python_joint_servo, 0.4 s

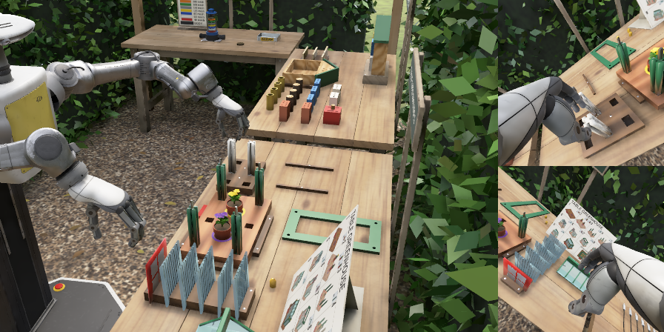R joints 50 103 -43 127 79 -60 48, 563 -441 301, 0 0 -100, 100 1 0, 68, tips 12 9 134, 25 93 136, 6 93 136, -11 93 132. L joints 51 73 -49 116 56 -66 52, 665 334 180, 0 0 -100, -99 10 0, 41, tips 14 -22 134, 25 -79 136, 6 -79 135, -11 -80 132. Torso joints 673. Base. Camera 976 -1226 926, -14 86 -48, 99 15 -1
right.servo_j([0.878, 1.795, -0.743, 2.209, 1.372, -1.039, 0.840])
right.gripper.move(0.068)
right.move_thumb(0.012, 0.009, 0.134)
right.move_index(0.025, 0.093, 0.136)
right.move_middle(0.006, 0.093, 0.136)
right.move_ring(-0.011, 0.093, 0.132)
left.servo_j([0.884, 1.275, -0.862, 2.025, 0.975, -1.154, 0.903])
left.gripper.move(0.041)
left.move_thumb(0.014, -0.022, 0.134)
left.move_index(0.025, -0.079, 0.136)
left.move_middle(0.006, -0.079, 0.135)
left.move_ring(-0.011, -0.080, 0.132)
torso.move(0.673)
base.move(0.000, 0.000, 0.000)

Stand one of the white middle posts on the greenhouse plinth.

right.move_ring(-0.011, 0.093, 0.131)
left.servo_j([0.802, 1.234, -0.887, 1.998, 0.882, -1.086, 0.907])
left.gripper.move(0.029)
left.move_thumb(0.015, -0.028, 0.134)
left.move_index(0.025, -0.072, 0.136)
left.move_middle(0.006, -0.073, 0.135)
left.move_ring(-0.011, -0.074, 0.132)
